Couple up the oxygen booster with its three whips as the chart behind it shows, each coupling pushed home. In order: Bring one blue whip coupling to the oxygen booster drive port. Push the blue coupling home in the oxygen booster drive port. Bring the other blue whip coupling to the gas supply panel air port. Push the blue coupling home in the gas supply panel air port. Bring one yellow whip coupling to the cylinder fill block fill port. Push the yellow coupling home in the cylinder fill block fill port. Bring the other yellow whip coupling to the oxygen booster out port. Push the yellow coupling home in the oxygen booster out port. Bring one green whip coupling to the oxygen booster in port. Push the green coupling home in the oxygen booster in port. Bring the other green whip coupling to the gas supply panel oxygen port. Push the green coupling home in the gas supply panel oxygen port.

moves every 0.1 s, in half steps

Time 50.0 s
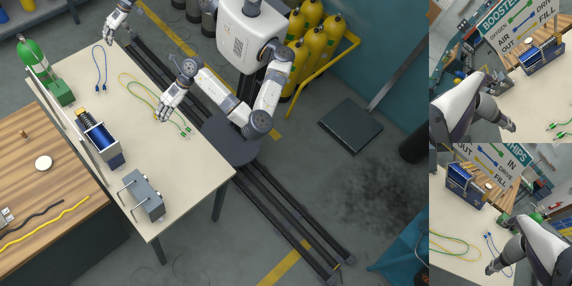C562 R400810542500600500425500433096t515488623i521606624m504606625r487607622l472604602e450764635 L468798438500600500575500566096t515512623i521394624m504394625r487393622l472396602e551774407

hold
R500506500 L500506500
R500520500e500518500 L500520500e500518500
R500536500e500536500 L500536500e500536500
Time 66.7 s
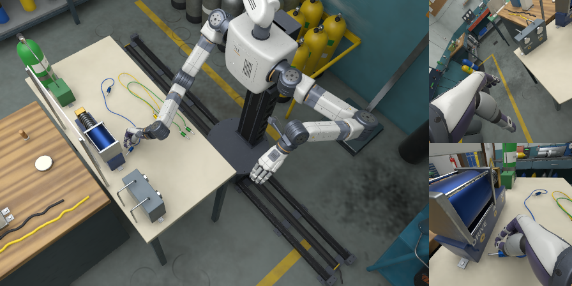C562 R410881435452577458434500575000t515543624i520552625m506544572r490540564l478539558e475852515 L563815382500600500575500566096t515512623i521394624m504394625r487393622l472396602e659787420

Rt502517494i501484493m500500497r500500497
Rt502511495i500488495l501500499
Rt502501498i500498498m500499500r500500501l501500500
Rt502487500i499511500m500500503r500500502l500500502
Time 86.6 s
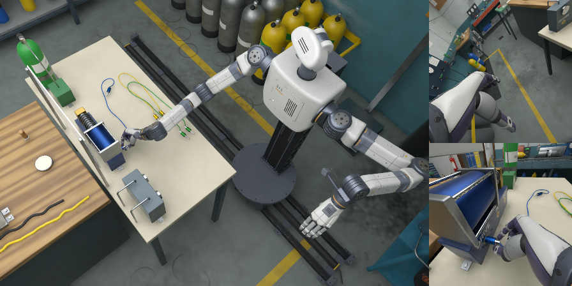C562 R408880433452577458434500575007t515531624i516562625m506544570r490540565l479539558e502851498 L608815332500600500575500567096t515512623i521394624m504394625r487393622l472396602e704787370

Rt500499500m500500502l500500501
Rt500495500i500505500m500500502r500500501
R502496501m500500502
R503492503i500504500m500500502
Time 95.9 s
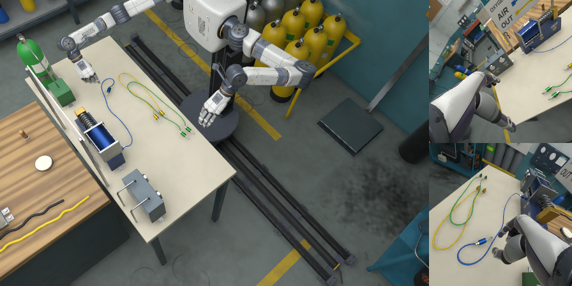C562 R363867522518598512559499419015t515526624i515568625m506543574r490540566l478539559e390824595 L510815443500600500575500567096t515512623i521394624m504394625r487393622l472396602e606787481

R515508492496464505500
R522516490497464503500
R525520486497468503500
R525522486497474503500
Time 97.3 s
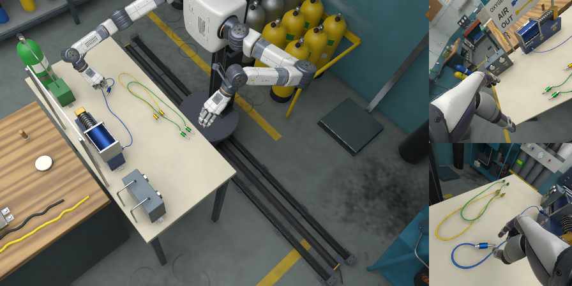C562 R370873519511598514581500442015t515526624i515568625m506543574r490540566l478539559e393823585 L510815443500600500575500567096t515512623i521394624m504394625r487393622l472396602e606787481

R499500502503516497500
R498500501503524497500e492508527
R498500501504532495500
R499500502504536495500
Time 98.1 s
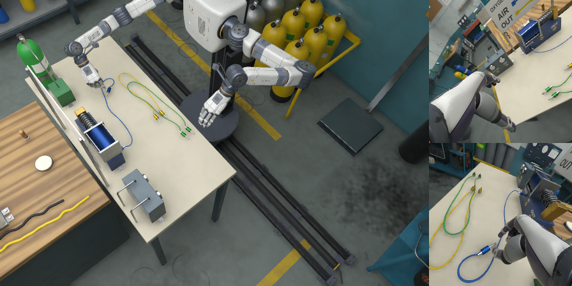C562 R370872519525596511545499410015t515526624i515568625m506543574r490540566l478539559e391830598 L510815443500600500575500567096t515512623i521394624m504394625r487393622l472396602e606787481

R499500502504536495500
R499500504504536493500
R498500506502536492500
R500500506500538494500
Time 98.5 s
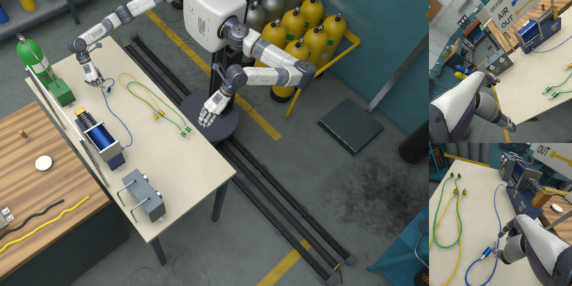C562 R370872520532595506518500402015t515526624i515568625m506543574r490540566l478539559e392834607 L510815443500600500575500567096t515512623i521394624m504394625r487393622l472396602e606787481

R500500506500538494500
R500502506500536492500
R500502506500536492500
R500500506500536494500e504508545
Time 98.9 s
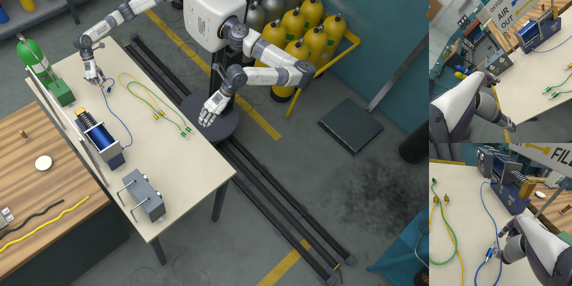C562 R370872521537593496490499400015t515526624i515568625m506543574r490540566l478539559e393838616 L510815443500600500575500567096t515512623i521394624m504394625r487393622l472396602e606787481

R502500507500538494500
R501500511498538493500
R501500511498536493500
R503500511498536493500
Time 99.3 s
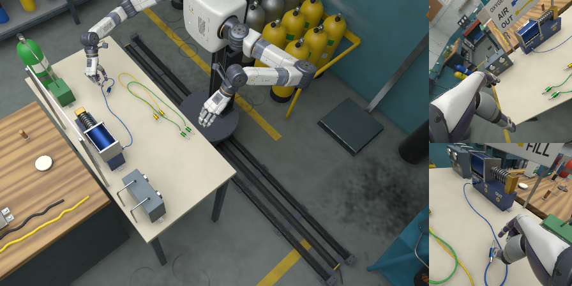C562 R370872523539591484462500407015t515526624i515568625m506543574r490540566l478539559e395840626 L510815443500600500575500567096t515512623i521394624m504394625r487393622l472396602e606787481

R503502511496536493500
R502502513496536493500
R504500514495536495500
R504500514495538495500
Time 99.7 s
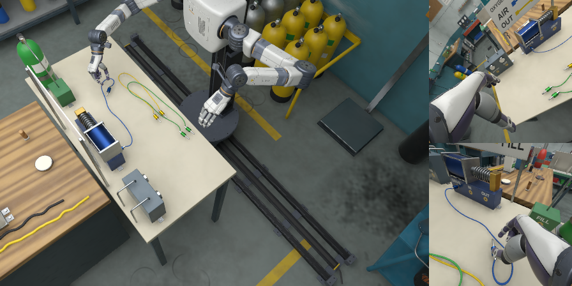C562 R371872525537588470438499421015t515526624i515568625m506543574r490540566l478539559e398842634 L510815443500600500575500567096t515512623i521394624m504394625r487393622l472396602e606787481

R504500514495538495500
R502500513495538495500
R505500512495536495500
R505500512495536495500
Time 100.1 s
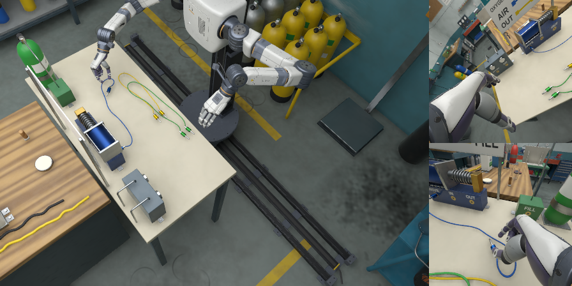C562 R372872527530585457419499442015t515526624i515568625m506543574r490540566l478539559e402845641 L510815443500600500575500567096t515512623i521394624m504394625r487393622l472396602e606787481

R505502512495536496500
R507502512493536496500
R507500512493538496500
R506502514494538498500
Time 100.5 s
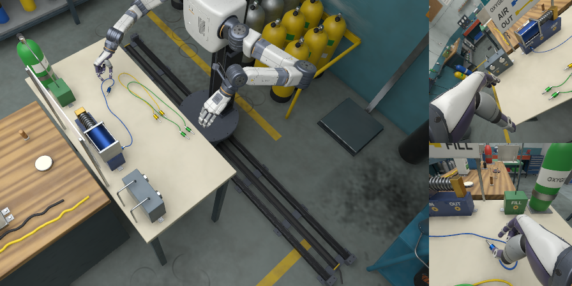C562 R372872530518582446406499467015t515526624i515568625m506543574r490540566l478539559e409851643 L510815443500600500575500567096t515512623i521394624m504394625r487393622l472396602e606787481

R507502512494536498500
R507504512494536498500
R508510517494536498500
R509516521494534498500
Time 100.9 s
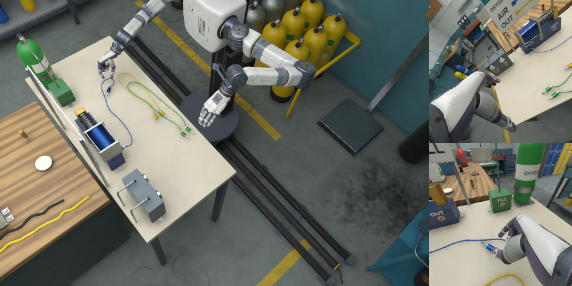C562 R373873533503579439400500494015t515526624i515568625m506543574r490540566l478539559e418859642 L510815443500600500575500567096t515512623i521394624m504394625r487393622l472396602e606787481

R508518523494530498500
R510522524496526499500
R507518519498518501500e529514506
R504514514498512501500e517506507
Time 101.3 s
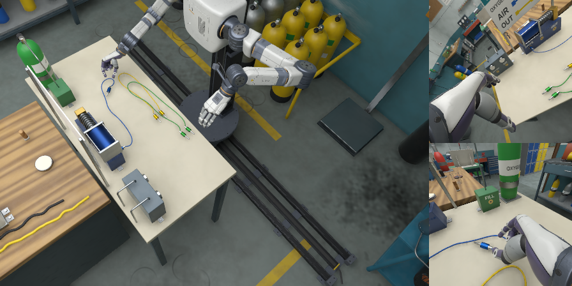C562 R374877538493577436401500511015t515526624i515568625m506543574r490540566l478539559e426864643 L510815443500600500575500567096t515512623i521394624m504394625r487393622l472396602e606787481

Re508504502
R502504501
hold
hold
hold
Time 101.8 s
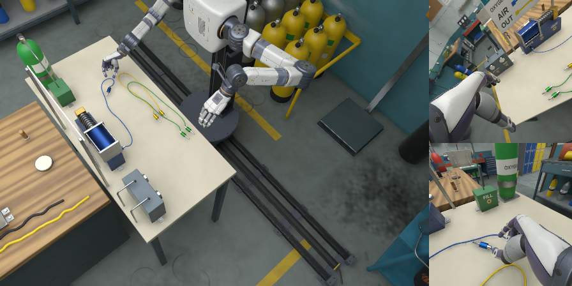C562 R375878538492577436401500513015t515526624i515568625m506543574r490540566l478539559e428864643 L510815443500600500575500567096t515512623i521394624m504394625r487393622l472396602e606787481

R499506489
R496514476500502500500
R494524461501504498500
R493532450501506498500
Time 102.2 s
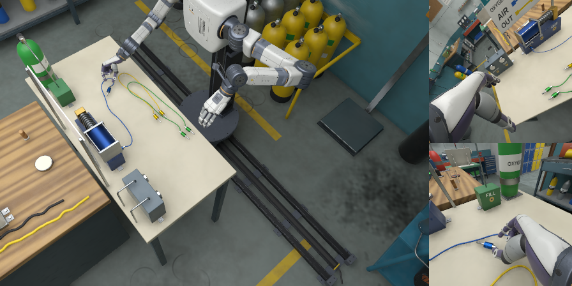C562 R374882532491577436401501514015t515526624i515568625m506543574r490540566l478539559e428866637 L510815443500600500575500567096t515512623i521394624m504394625r487393622l472396602e606787481

R496534457
R498532470
R498530485
R500526494
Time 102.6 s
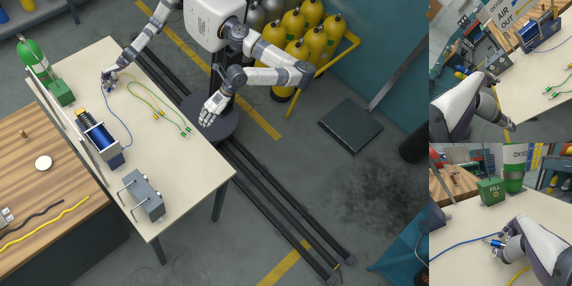C562 R373889526491577437401501516015t515526624i515568625m506543574r490540566l478539559e430869630 L510815443500600500575500567096t515512623i521394624m504394625r487393622l472396602e606787481

R501520498e502500499
R499514498500502500500e500498500
hold
hold
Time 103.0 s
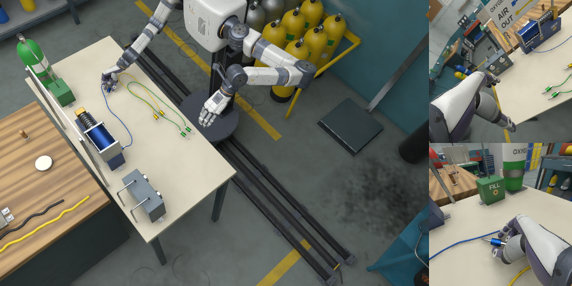C562 R373890526490577436401500516015t516526624i516567625m506543574r490540566l478539559e430868630 L510815443500600500575500567096t515512623i521394624m504394625r487393622l472396602e606787481

Rt499500500
Rt499504500i499497500
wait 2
Rt499504500i500496500
Ri500495500
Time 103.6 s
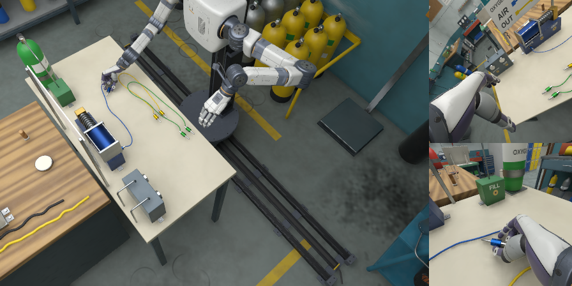C562 R373890526489576436401500517010t515529624i515566625m506543574r490540566l478539559e430869630 L510815443500600500575500567096t515512623i521394624m504394625r487393622l472396602e606787481

Rt499503500
Rt499504500i500494500
Ri501494500
Rt500504500i501493500
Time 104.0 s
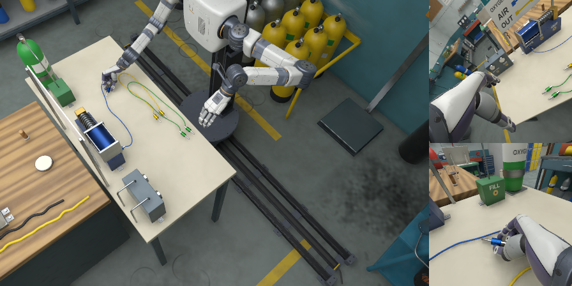C562 R373890526489576436401500517006t515532625i515563626m506543574r490540566l478539559e430869630 L510815443500600500575500567096t515512623i521394624m504394625r487393622l472396602e606787481

Rt500505498i501492497
R502508499t501516494i502483493m500500498r500500498l501501498
Rt502526489i504474488m500500497r500500497
Rt503528488i505473488l501500497
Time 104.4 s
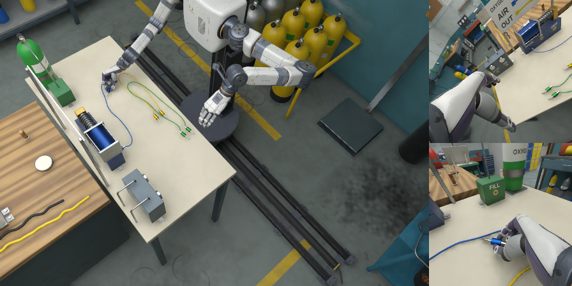C562 R373890526490576436401500517003t516533624i516560625m506543573r490540564l479540558e430869630 L510815443500600500575500567096t515512623i521394624m504394625r487393622l472396602e606787481

Rm500500497r500500497l501500498
Rt502526489m500500497r500500497l500500498
Rm500500497l500500498
Rm500500497r500500497l500500498
hold
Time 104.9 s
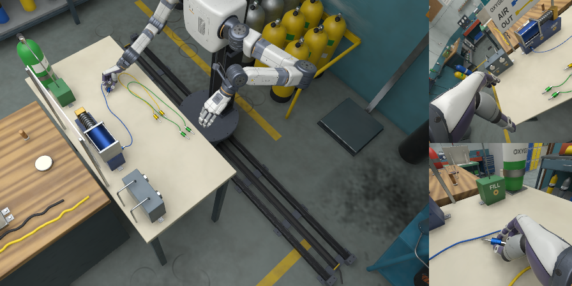C562 R373890525490576436401500516003t516534624i516560625m507544568r490540561l479540555e430869630 L510815443500600500575500567096t515512623i521394624m504394625r487393622l472396602e606787481

R499500502m500500497r500501497l500501498
R500490500502502501500
R495474496500506500500m500500497r500501498l500501498
R489460488500510500500t502519493i504480492m500500497r500501498l500501498
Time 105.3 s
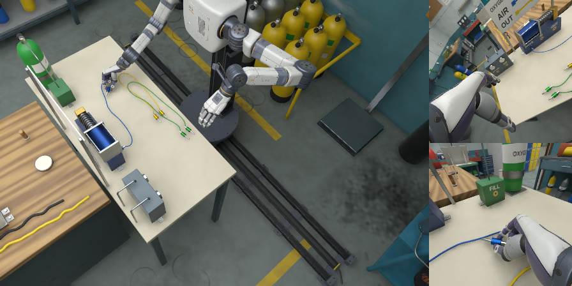C562 R373888525488577437402500518003t516534624i516560625m507544565r490541558l478541553e430869629 L510815443500600500575500567096t515512623i521394624m504394625r487393622l472396602e606787481

R479450479500512500500t501511497i502488496m500501498
R469446470500514500500r500501499l500501499
R462448464500516500500m500501499r500501499e473488432
R460456464500516500500t501513496r500502499e473486434
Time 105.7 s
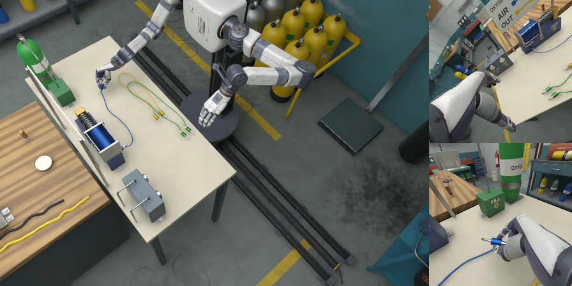C562 R366877519482577438404500529005t515533624i516560625m507545563r490542556l478542551e426868617 L510815443500600500575500567096t515512623i521394624m504394625r487393622l472396602e606787481

R468468472500512500500e479488448
R482480482500508500500
R494490492
R498496499
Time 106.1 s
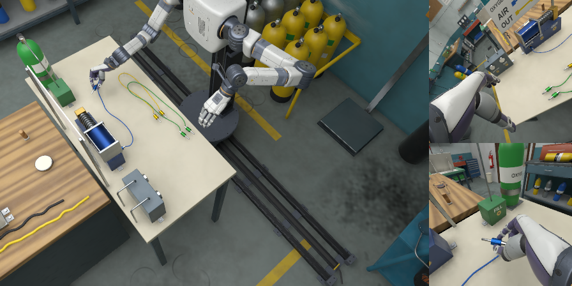C562 R361872515478577440406500535005t515533624i516560625m507545562r490543556l478542551e424866609 L510815443500600500575500567096t515512623i521394624m504394625r487393622l472396602e606787481

hold
hold
hold
hold
B500502500
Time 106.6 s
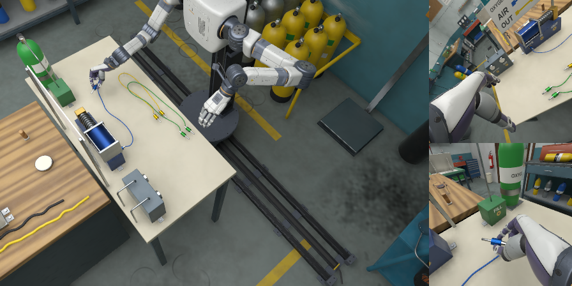C562 R361872515478577440406500535005t515533624i516560625m507545562r490543556l478542551e423866609 L510815443500600500575500567096t515512623i521394624m504394625r487393622l472396602e606787481

R500500500 B501507500
B501514500
B499522500
B500529500
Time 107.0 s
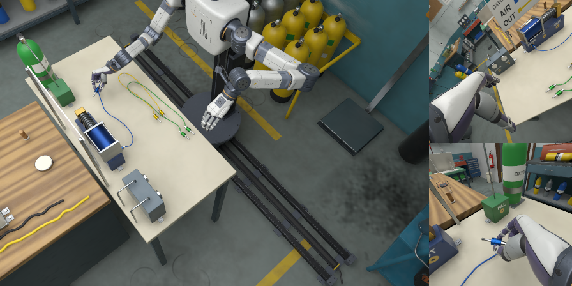C562 R366872510478577440406501535005t515533624i516560625m507545562r490543556l478542551e427866605 L515815438500600500575500567096t515512623i521394624m504394625r487393622l472396602e610787477

B501536500
B500542500
B500548500
B500552500
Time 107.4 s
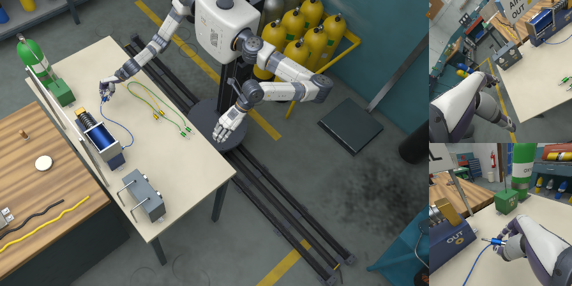C562 R379872495478577440406500535005t515533624i516560625m507545562r490543556l478542551e439866591 L528815423500600500575500567096t515512623i521394624m504394625r487393622l472396602e622787463

B500557500
B501562500
B501564500
B500568500
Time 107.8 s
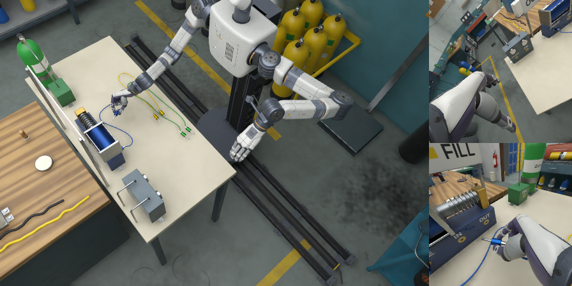C562 R394872477478577440406500535005t515533624i516560625m507545562r490543556l478542551e457866571 L543815405500600500575500567096t515512623i521394624m504394625r487393622l472396602e639787443

B500570500
B500571500
B501570501
B501569501
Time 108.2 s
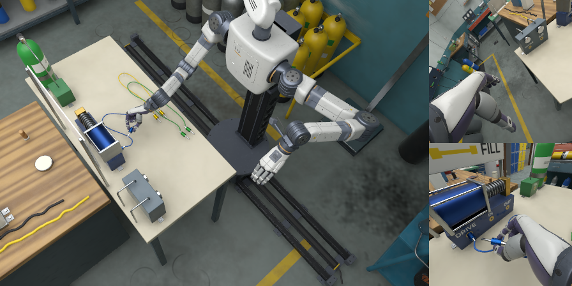C562 R418872450478577440406500535005t515533624i516560625m507545562r490543556l478542551e477866547 L567815378500600500575500567096t515512623i521394624m504394625r487393622l472396602e660787420

B500568500
B500567500
B500564500
B501560500
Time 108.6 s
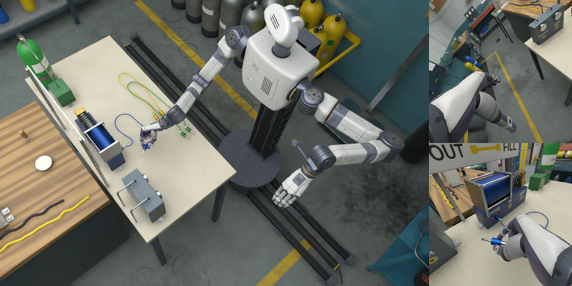C562 R438871429478577440406500535005t515533624i516560625m507545562r490543556l478542551e497866525 L587815357500600500575500567096t515512623i521394624m504394625r487393622l472396602e680787398

B501556500
B500551500
B500546500
B500540500
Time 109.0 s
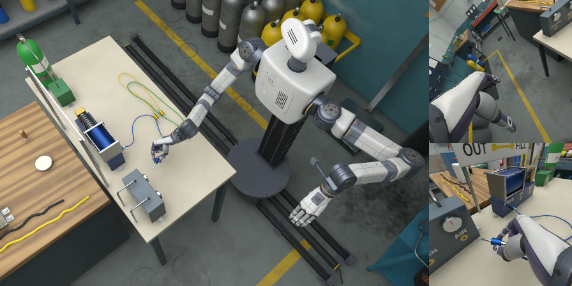C562 R452872412478577440406500535005t515533624i516560625m507545562r490543556l478542551e512866508 L601815340500600500575500567096t515512623i521394624m504394625r487393622l472396602e695787380

B500533500
B501527500
B501520500
B500512500
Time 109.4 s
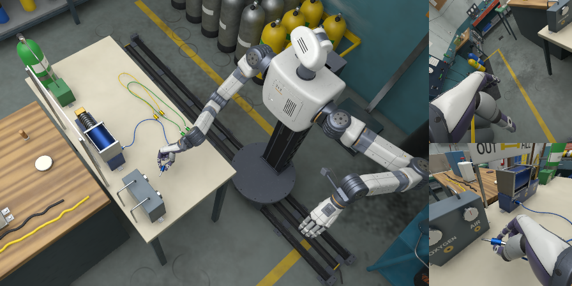C562 R459872404478577440406500535005t515533624i516560625m507545562r490543556l478542551e520866498 L608815331500600500575500567096t515512623i521394624m504394625r487393622l472396602e703787371

B499505500
hold
hold
hold
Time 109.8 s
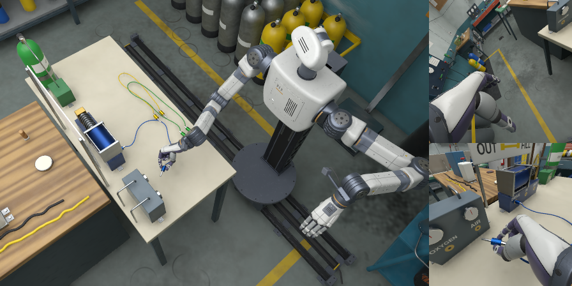C562 R459872404478577440406500535005t515533624i516560625m507545562r490543556l478542551e521866497 L608815332500600500575500567096t515512623i521394624m504394625r487393622l472396602e704787370

hold
hold
hold
hold
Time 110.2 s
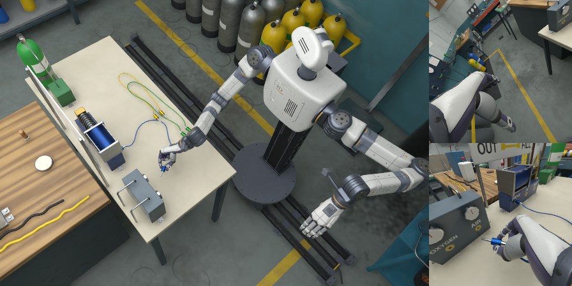C562 R459872404478577440406500535005t515533624i516560625m507545562r490543556l478542551e521866497 L609815332500600500575500567096t515512623i521394624m504394625r487393622l472396602e704787370

Rt503513496
hold
hold
R500500500500504500500
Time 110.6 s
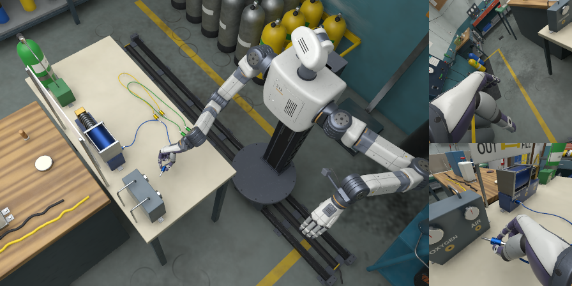C562 R459872404478577440406500535005t517533624i516560625m507545562r490543556l478542551e521866497 L608815332500600500575500567096t515512623i521394624m504394625r487393622l472396602e704787370

R500500500500508500500
R503502497500514500500
R504504495500520500500t500513496
R504506495500526500500e505496468
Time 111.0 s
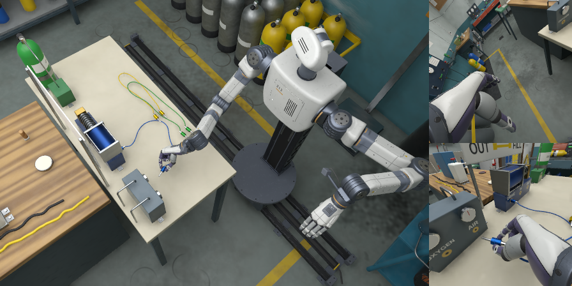C562 R459872403471577443411500546005t517533624i516560625m507545562r490543556l478542551e524866493 L608815332500600500575500567096t515512623i521394624m504394625r487393622l472396602e704787370

R502508494500532500500e492488469
R500508494500534500500e485484465
R502508492502534501500e488484461
R500512492502530501500e497486460
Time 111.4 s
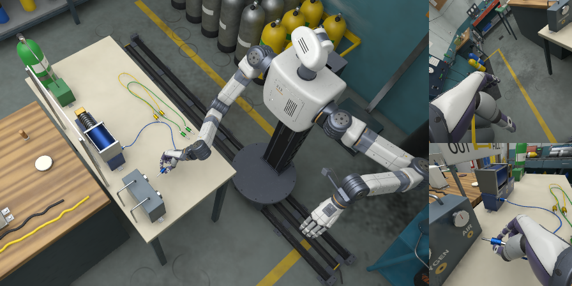C562 R459874402457576452426500567005t516533624i516560625m507545562r490543556l478542551e521863486 L608815332500600500575500567096t515512623i521394624m504394625r487393622l472396602e704787370

R495516490500524500500t501514495i502487495
R493520488500516500500t501513496i502488496
R491522489500510500500
R490518491t500512496
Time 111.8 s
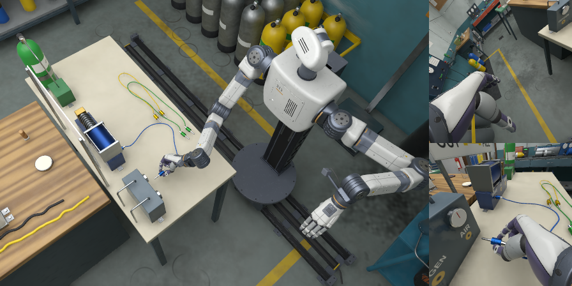C562 R457879400452576457434500575004t516533624i516561625m507545562r490543556l478542551e523862479 L608815332500600500575500567096t515512623i521394624m504394625r487393622l472396602e704787370

R491512493500502500500
R497508497
hold
R500500500
hold
